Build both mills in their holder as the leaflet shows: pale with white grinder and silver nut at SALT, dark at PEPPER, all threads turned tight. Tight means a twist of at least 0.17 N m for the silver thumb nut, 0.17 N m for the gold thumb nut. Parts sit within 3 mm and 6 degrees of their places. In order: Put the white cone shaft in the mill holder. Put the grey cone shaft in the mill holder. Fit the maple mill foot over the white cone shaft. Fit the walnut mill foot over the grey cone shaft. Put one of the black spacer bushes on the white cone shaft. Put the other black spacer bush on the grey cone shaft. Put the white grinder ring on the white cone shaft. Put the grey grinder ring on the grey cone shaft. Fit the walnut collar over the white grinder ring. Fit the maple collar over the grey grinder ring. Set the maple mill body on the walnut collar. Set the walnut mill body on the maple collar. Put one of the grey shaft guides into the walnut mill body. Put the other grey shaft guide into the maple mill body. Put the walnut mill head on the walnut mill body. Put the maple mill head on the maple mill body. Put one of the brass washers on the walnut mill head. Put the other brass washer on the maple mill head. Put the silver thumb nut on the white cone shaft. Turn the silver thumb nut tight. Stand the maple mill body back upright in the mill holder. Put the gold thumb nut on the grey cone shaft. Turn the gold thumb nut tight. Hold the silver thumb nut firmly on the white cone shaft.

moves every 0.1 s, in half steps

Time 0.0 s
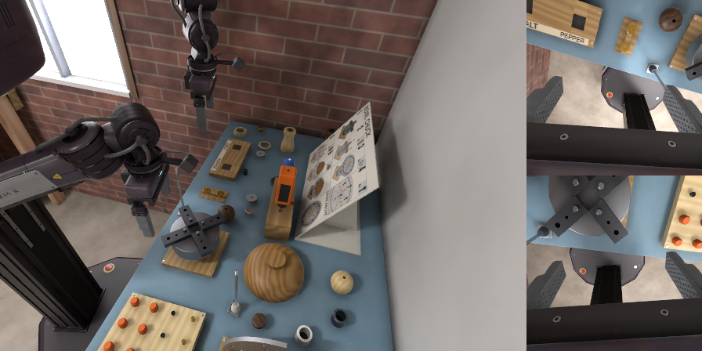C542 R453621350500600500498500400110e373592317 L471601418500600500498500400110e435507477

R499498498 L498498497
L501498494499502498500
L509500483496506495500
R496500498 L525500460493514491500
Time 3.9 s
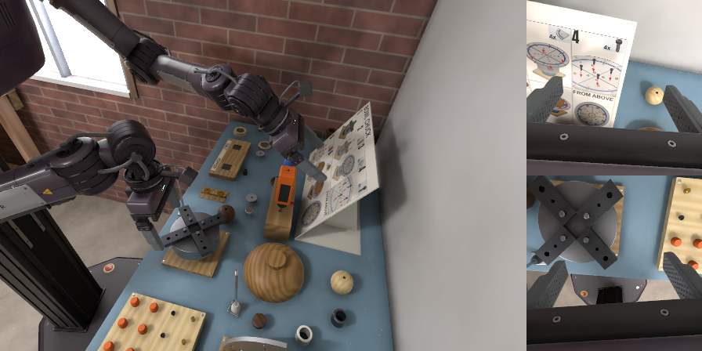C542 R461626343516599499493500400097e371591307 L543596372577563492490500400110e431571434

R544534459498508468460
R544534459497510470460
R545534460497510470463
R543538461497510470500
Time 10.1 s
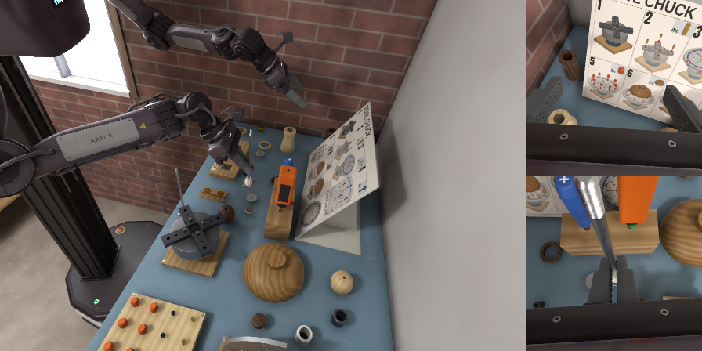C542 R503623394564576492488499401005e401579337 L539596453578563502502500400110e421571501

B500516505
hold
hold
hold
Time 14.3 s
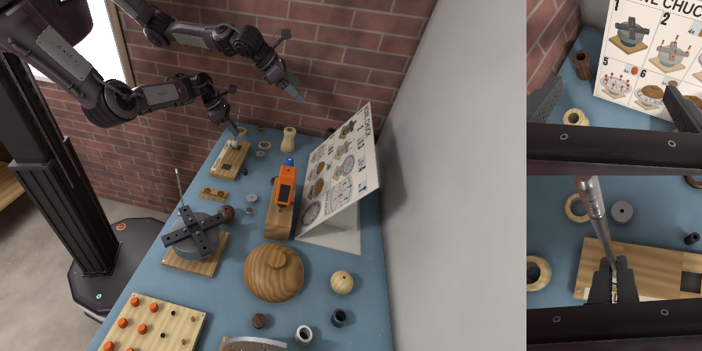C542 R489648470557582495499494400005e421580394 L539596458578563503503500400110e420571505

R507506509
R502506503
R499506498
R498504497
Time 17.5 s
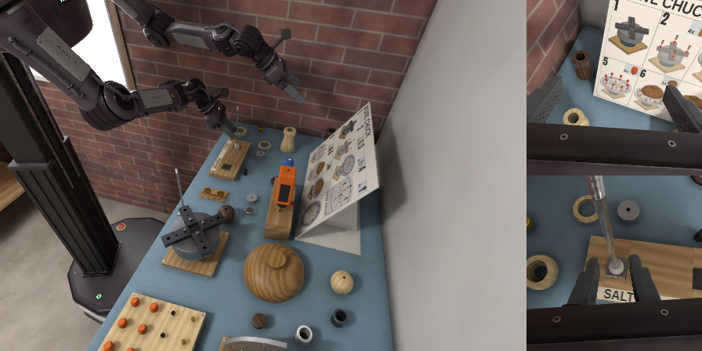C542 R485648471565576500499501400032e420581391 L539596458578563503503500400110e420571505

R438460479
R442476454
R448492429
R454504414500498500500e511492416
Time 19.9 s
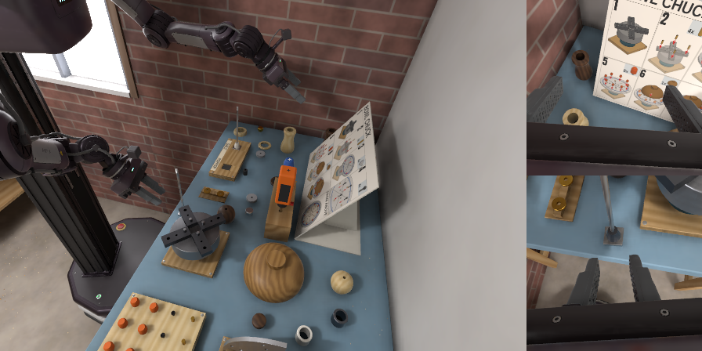C542 R439652388564577502502500400032e412560324 L539596458578563503503500400110e420571505

hold
hold
hold
R508502504500494500500
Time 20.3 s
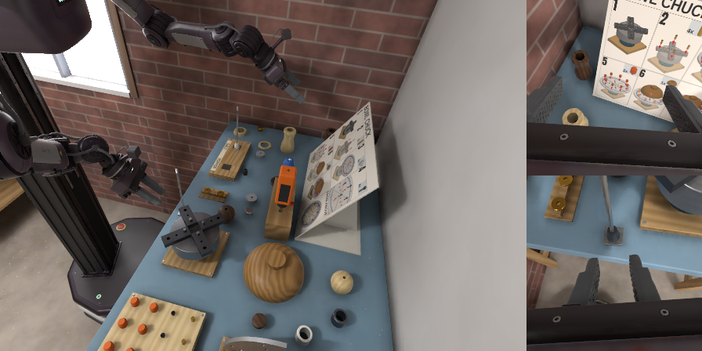C542 R439652389564577502503500400032e412560324 L539596458578563503503500400110e420571505

R522508506500486500500
R536512505500480500500
R544514504500474500500
R542514503500474500500
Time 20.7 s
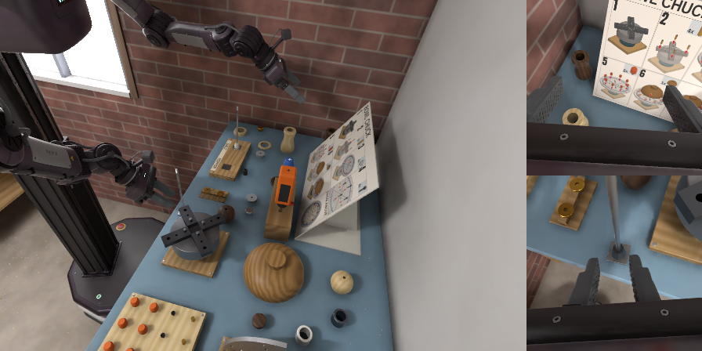C542 R448655389563576513519500402032e413555321 L539596458578563503503500400110e420571505

R538512503500478500500
R528510506500486500500
R518510504500494500468
R512508503
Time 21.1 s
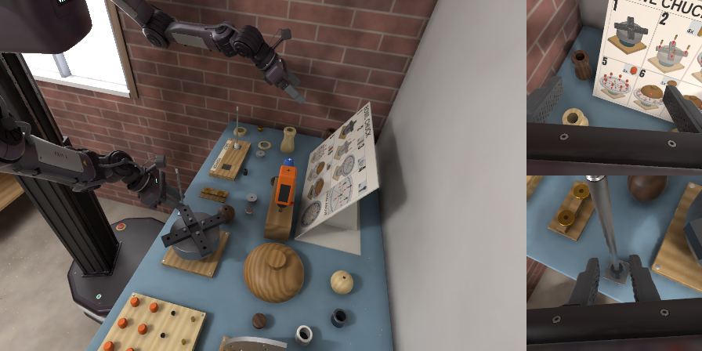C542 R455658390562576518528500404032e415552320 L539596458578563503503500400110e420571505

R508504501
R502502503
hold
hold
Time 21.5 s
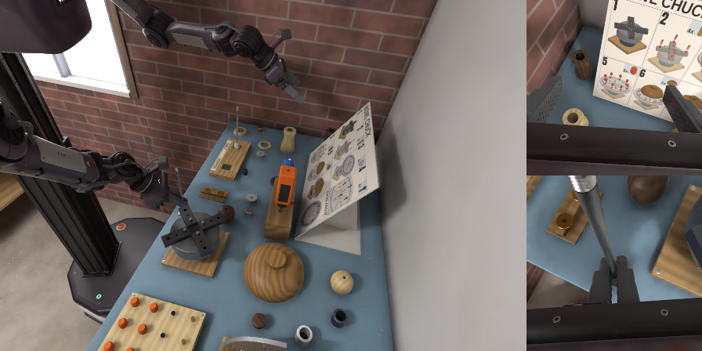C542 R456659390562576518528500404005e415552321 L539596458578563503503500400110e420571505

hold
hold
R497484502e506486495
R499468506
R512460526
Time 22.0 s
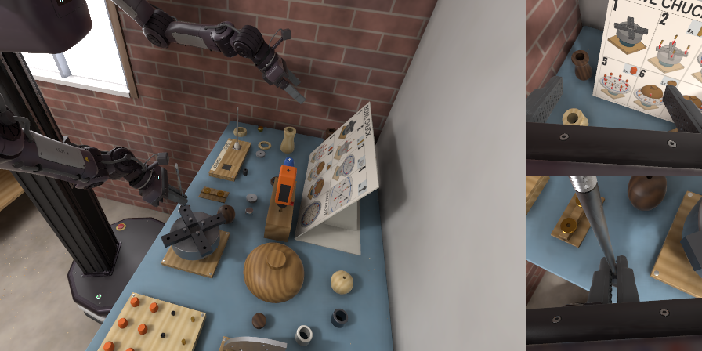C542 R456654391562576518528500404005e415550320 L539596458578563503503500400110e420571505

R522462551500502500500
R531466570500506500500
R537472577500506500500
R539482583500504500500e538528546
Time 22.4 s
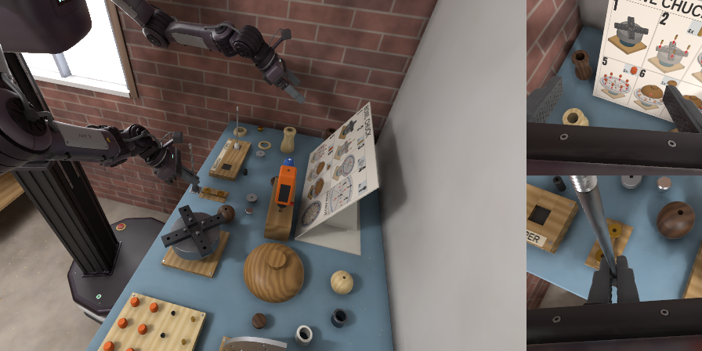C542 R464648406562577516525500403005e420553324 L539596458578563503503500400110e420571505

R539490583500506500500e539534553
R538496582500506500500e530538558
R533502575500504500500
R524504557500504500500
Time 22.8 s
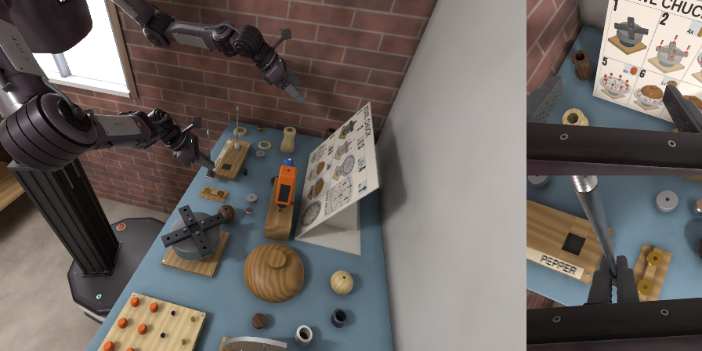C542 R473648423563577513521500402005e427561337 L539596458578563503503500400110e420571505

R514502537
R506498518
hold
R497498500
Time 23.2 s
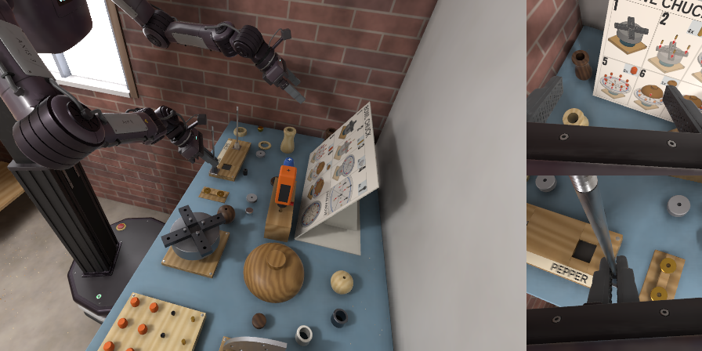C542 R474648427563577513520500402005e428564341 L539596458578563503503500400110e420571505

hold
R498498504
R507500515497500502500
R512502526495502506500
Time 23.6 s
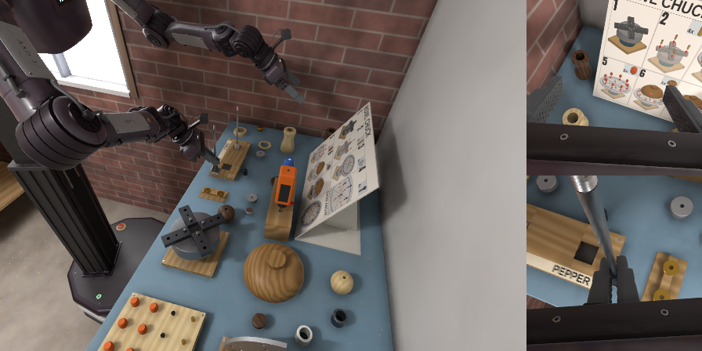C542 R476649429562578512520499402005e428565342 L539596458578563503503500400110e420571505

R518504537495502509500
R523506543493502511500
R521506540493502508500
R516506533496500505500
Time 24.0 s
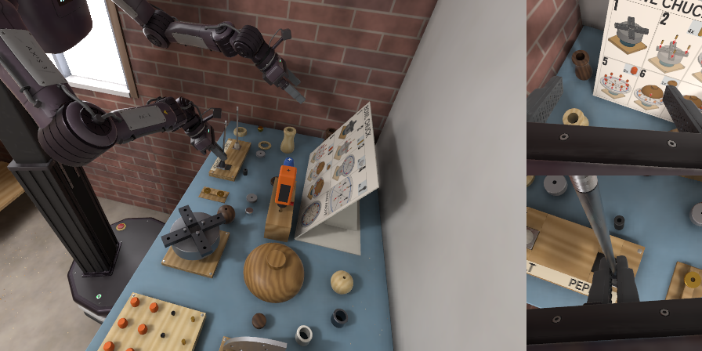C542 R481651437556582507518496402005e427571351 L539596458578563503503500400110e420571505

R515508526
R512508521
R504506512500500500500
R500506503
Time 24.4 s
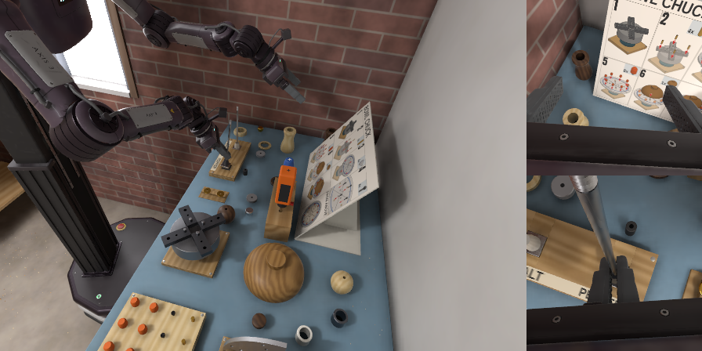C542 R483653441556583507519496402005e427573357 L539596458578563503503500400110e420571505

R497506500
R497504500
R498504501
hold
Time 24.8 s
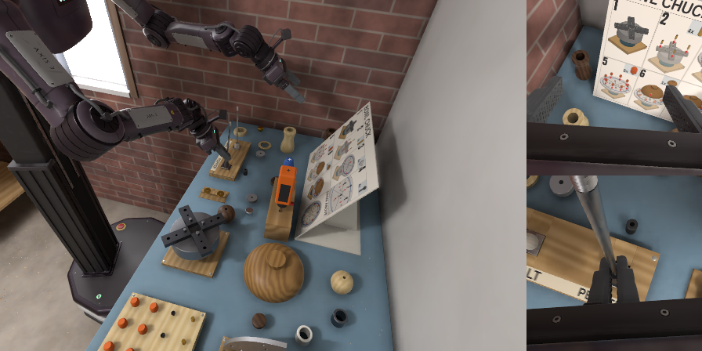C542 R483654441556583507519496402005e427574357 L539596458578563503503500400110e420571505

R500500500
R503498500
R504498502
R502498503
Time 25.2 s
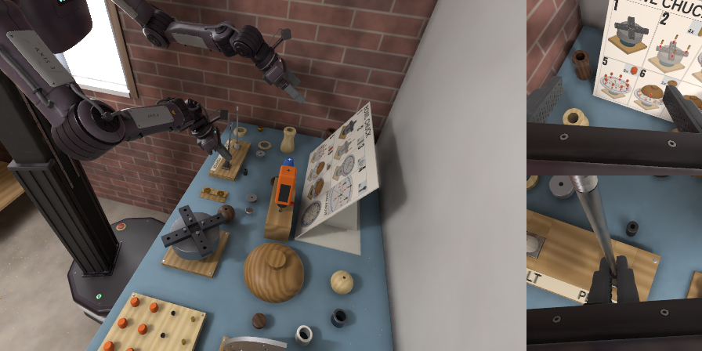C542 R484654441556583507519496402005e427574358 L539596458578563503503500400110e420571505

R498498501502500496500e512492503
R496498501505500491500e515488496
R496500501509500488500
R494500499507500489500
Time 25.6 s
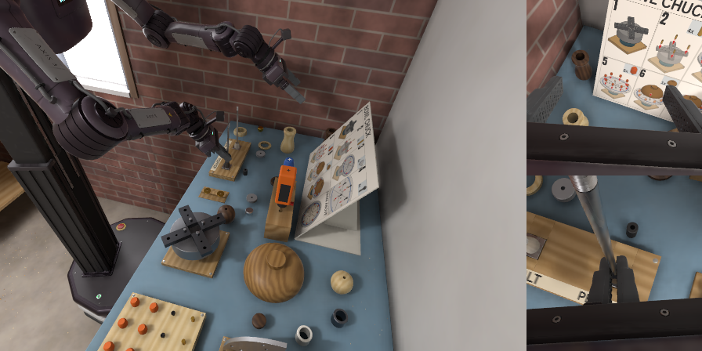C542 R484655441561579510518499402005e430572357 L539596458578563503503500400110e420571505

R494500499505500491500
R496500501502500493500
R496502501502500496500
R494502499
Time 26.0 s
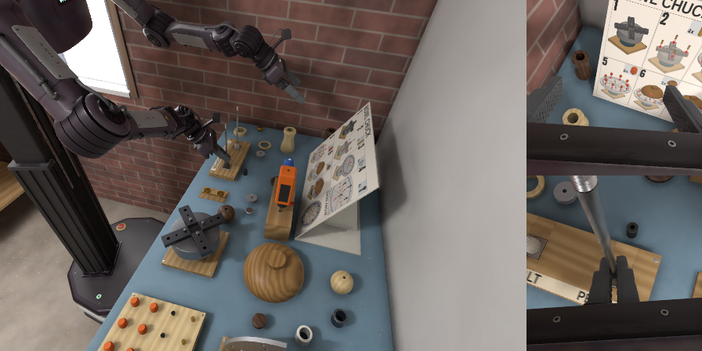C542 R483655441564576512518500402005e431571356 L539596458578563503503500400110e420571505

hold
R497502500
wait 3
R497502500500500500527
hold
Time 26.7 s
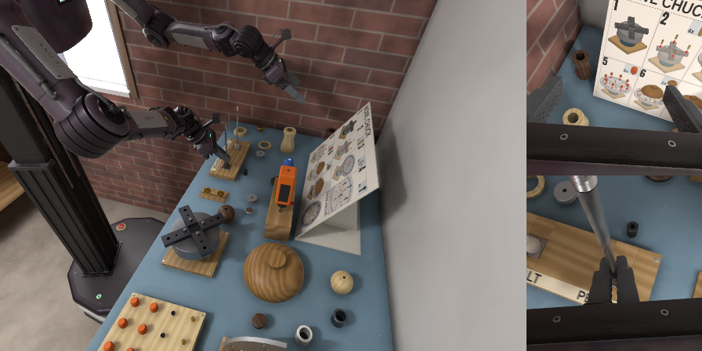C542 R483655441564576512518500402005e431571356 L539596458578563503503500400110e420571505

hold
hold
hold
hold
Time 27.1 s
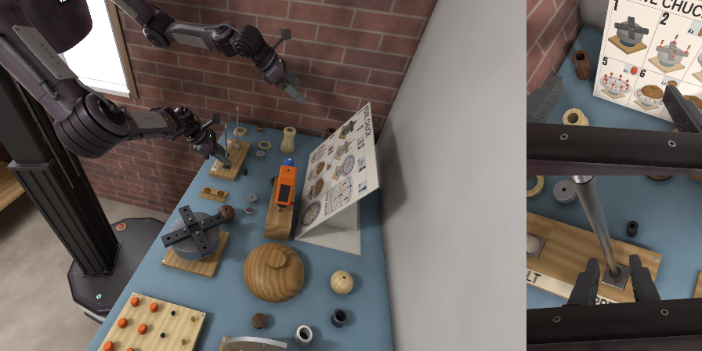C542 R483656441564576512518500402032e431571357 L539596458578563503503500400110e420571505

hold
hold
R492492499 L488496507500500500462
R479484496 L473494518500500503500
R464472493 L453492534499500506500
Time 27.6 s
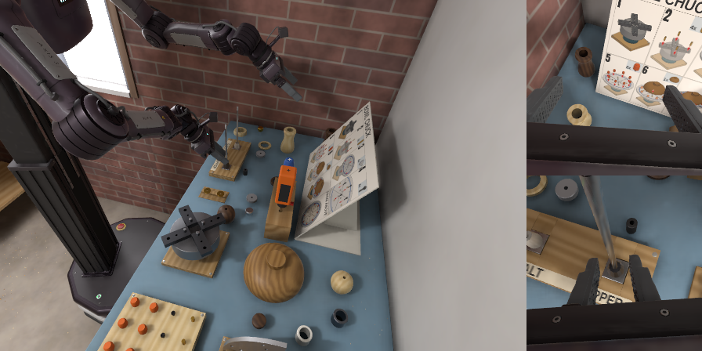C542 R480653440564576512518500402032e431570355 L535595461577564502503500400110e418573507

R450460491 L431494548501500507500
R448458492 L417502559501500507500
R459468493 L414512562499500508500
R476480496e505490491 L414522562500500510500
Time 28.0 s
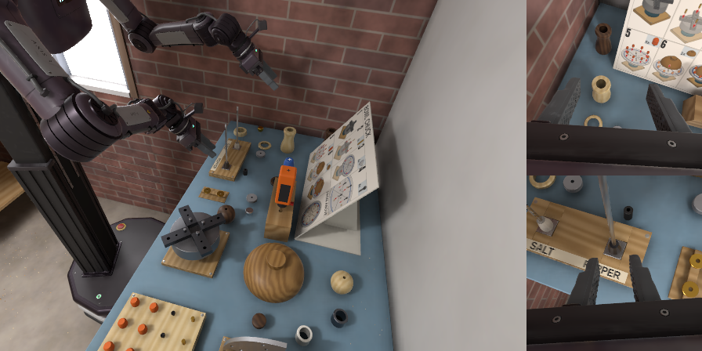C542 R470646438564576512518500402032e431567350 L517596473573569502503500400072e403580514

Re503494498 L420532560500500510500
L423542557500500510500
L423552554500500510500
R497498500 L428562548501500507500
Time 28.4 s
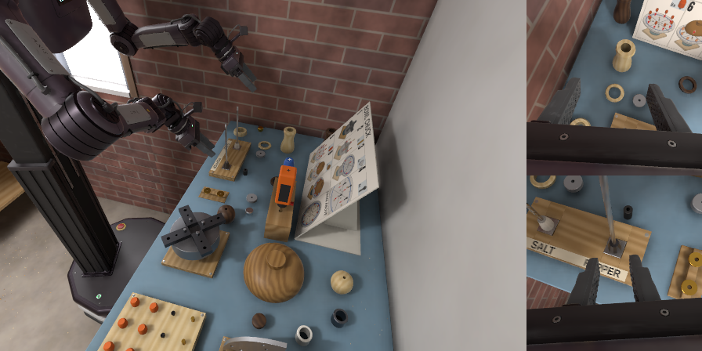C542 R470645438564576512518500402032e431566350 L500607486568574502503500400072e384585518

L437572543499500506500
L447582539499500506500
L453590531499500506500
L460592526501500504500e470486530
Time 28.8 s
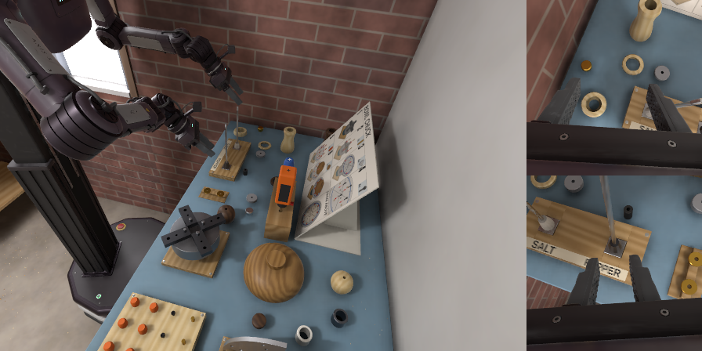C542 R470645438564576512518500402032e431566350 L489626494565576501502500400072e370583524

L463592524501500504500e477488526
L463594524501500504500e480492513
L463592524501500504500e484494505
L468578520
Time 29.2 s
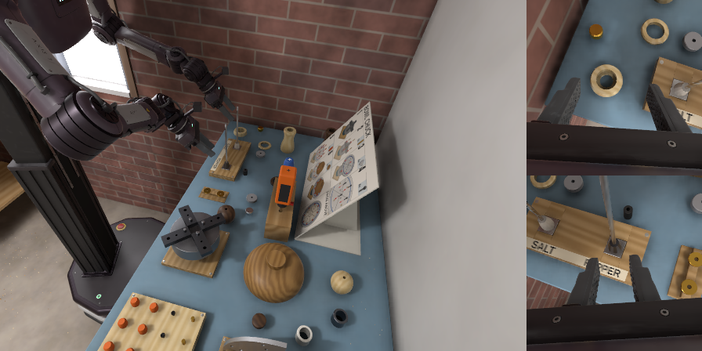C542 R470645438564576512518500402032e431567350 L481646500562578502502500400072e365581528

L475556514
L486534508498500501500
L494512502
hold
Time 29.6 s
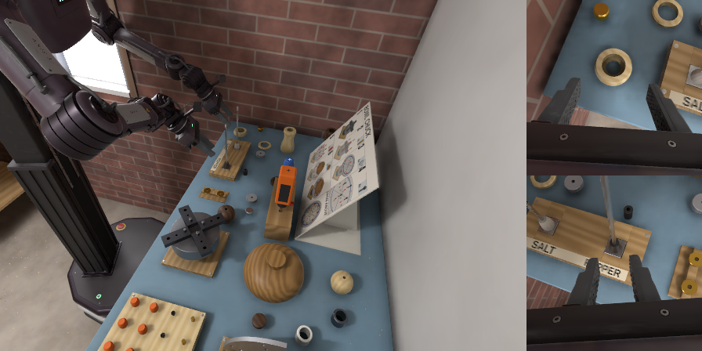C542 R470645438564576512518500402032e431567350 L479653501562579501502500400072e364581528

hold
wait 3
R498498497
hold
hold
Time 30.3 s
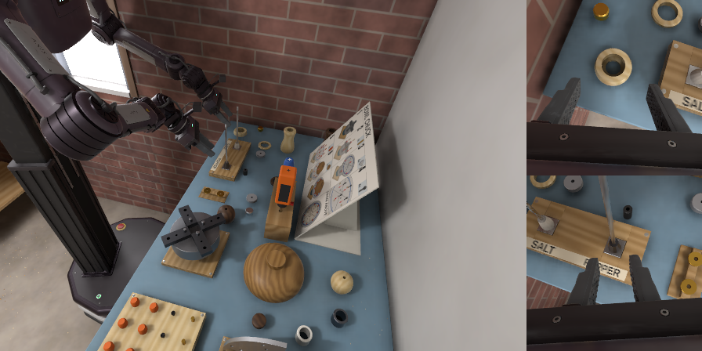C542 R470645438564576512518500402032e431566350 L479653501562579501502500400072e364581528

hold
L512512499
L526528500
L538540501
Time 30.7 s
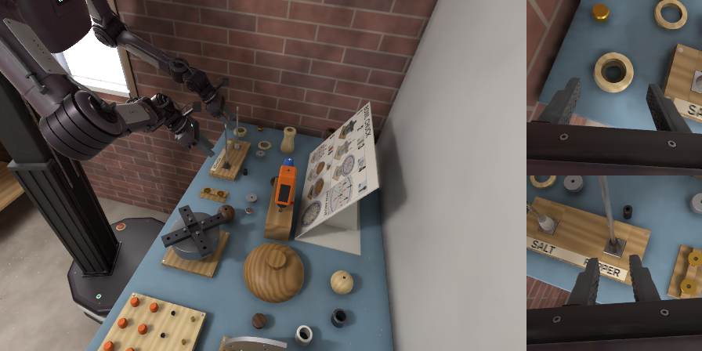C542 R470645438564576512518500402032e431566350 L483657502562579501502500400072e367582526

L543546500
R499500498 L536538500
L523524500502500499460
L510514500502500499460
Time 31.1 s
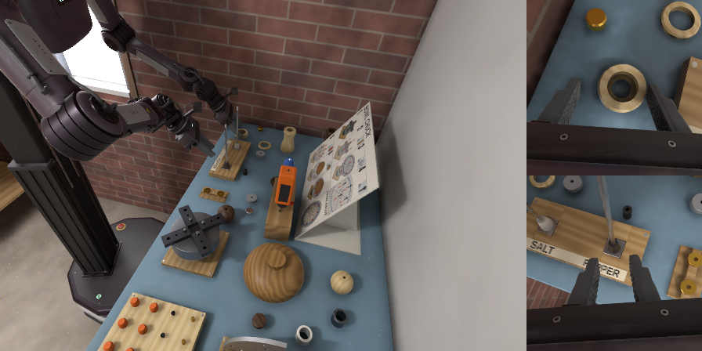C542 R470645438564576512518500402032e431566350 L490665501562578501502500400072e376585521

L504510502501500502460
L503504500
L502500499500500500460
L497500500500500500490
